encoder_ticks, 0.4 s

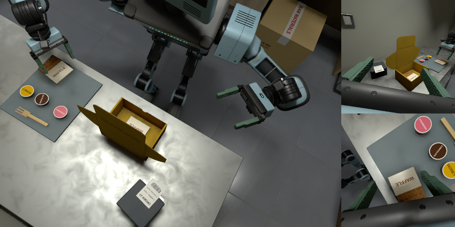R joints 119 80 -65 119 -73 88 -22, 447 -341 900, 15 31 -94, 90 -45 -1, 103. L joints 40 63 35 133 -72 51 -22, 447 300 1078, 67 -74 -7, -73 -65 -21, 110. Torso joints 264. Base. Camera 835 169 1752, -41 -4 -91, -38 92 13
3407,2955,1306,3405,1212,3051,1800,103,2503,2770,2446,3559,1234,2629,1802,110,264,0,0,2048

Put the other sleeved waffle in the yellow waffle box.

3369,3018,1315,3321,1262,3085,1530,103,2503,2770,2446,3558,1234,2630,1802,110,264,0,0,2048
